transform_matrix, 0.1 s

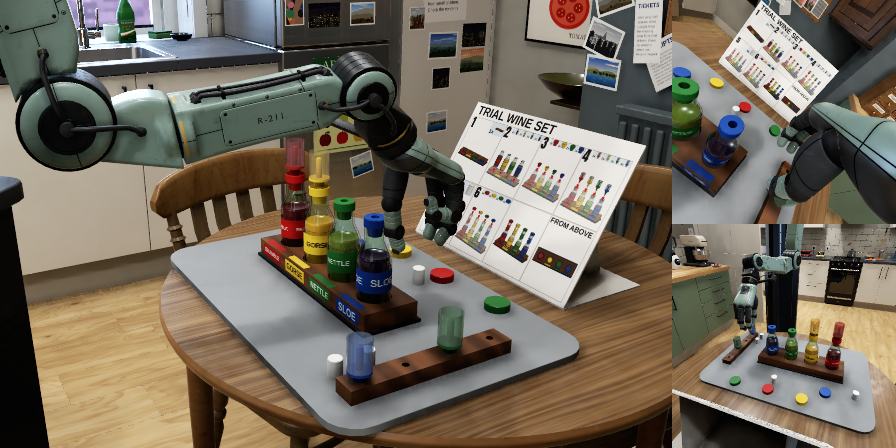R 404 -412 183, 0 1 -100, 76 -64 0, 50, tips 19 21 149, 31 90 150, 8 91 150, -14 48 80. Base. Camera -603 -532 576, 91 22 -35, 23 -97 0
matrix: 0.645 0.764 0.002 0.404 0.764 -0.645 0.007 -0.412 0.006 -0.003 -1.000 0.183; gripper: 0.050; thumb: 0.019 0.021 0.149; index: 0.031 0.090 0.150; middle: 0.008 0.091 0.150; ring: -0.014 0.048 0.080
base: 0.000 0.000 0.000

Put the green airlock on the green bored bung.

matrix: 0.647 0.762 -0.002 0.370 0.762 -0.647 0.000 -0.446 -0.001 -0.002 -1.000 0.164; index: 0.030 0.091 0.149
